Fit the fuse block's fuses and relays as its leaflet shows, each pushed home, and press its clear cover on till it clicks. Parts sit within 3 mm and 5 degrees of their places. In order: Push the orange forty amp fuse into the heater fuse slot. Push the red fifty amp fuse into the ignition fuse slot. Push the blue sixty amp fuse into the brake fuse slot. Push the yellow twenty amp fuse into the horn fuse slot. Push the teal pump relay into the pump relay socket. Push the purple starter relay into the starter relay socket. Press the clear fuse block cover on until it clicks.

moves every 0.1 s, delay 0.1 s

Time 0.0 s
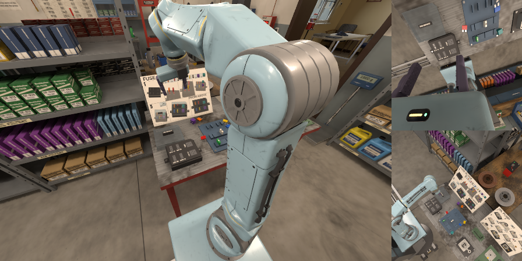C544 R484557370511596525594481530072e519518287

hold
R500498500
R500493500e500493500
R500486500e500485500
R500480500e500480500
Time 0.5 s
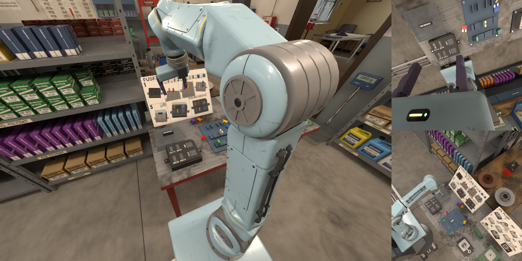C544 R484557370511596525593481530072e519518287

R500475500e500479500
R500474500e500479501
R500478500e500479500
R500478500e500479500
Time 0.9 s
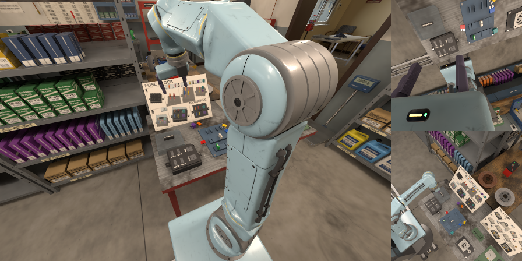C544 R484556370511596525594481530072e519519287

R500481500e500480500
R500481500e500480500
R500479500e500480500
R500479500e500480500
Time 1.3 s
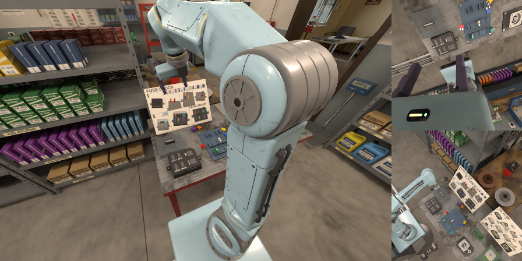C544 R484556370511596525594481530072e519518287

R500480500e500480500
R500482500e500480500
R500482500e500480500
R500482500e500479500
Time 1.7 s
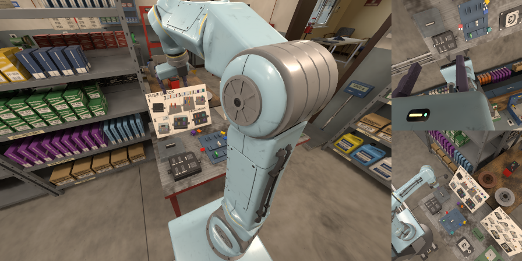C544 R484556370511596525593481530072e519519287

R500487500e500480499
R500493500e500488499
hold
hold
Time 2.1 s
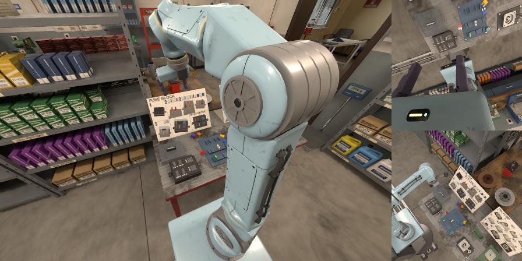C544 R484558370511596525594481530072e519518287

hold
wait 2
B500504500
B500512500
B500524500
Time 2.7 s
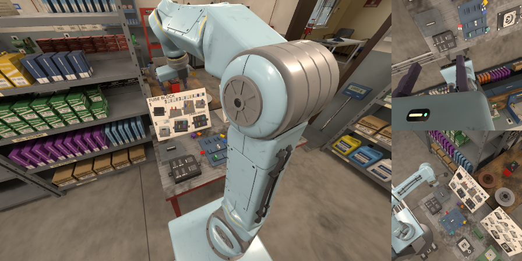C544 R484557370511596525594481530072e519518287

B500536500
B500544500
B500552500
B500558500
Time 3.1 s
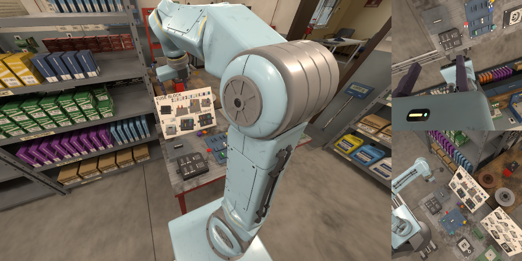C544 R484557370511596525594482530072e517518286

B500562500
B500564500
B501563500
B501560500
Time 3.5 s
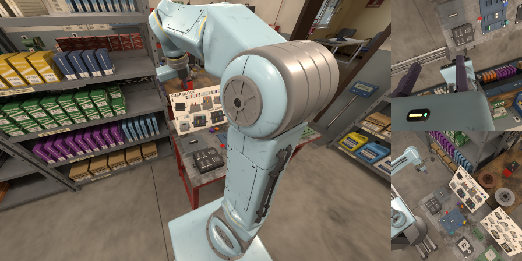C544 R484557370511596525594481530072e519518287

B500555500
B500548500
B500540500
B500532500
